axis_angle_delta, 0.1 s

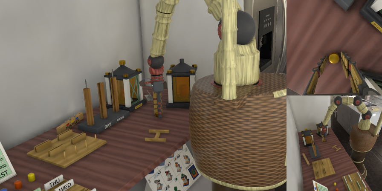R 568 -241 24, 0 0 -100, 69 -72 0, 51. Base. Camera -476 1175 697, 60 -74 -31, -79 -61 -7

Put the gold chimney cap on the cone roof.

position: 0.0 0.0 -0.1; gripper: 2.3
base: 0.0 0.0 0.0
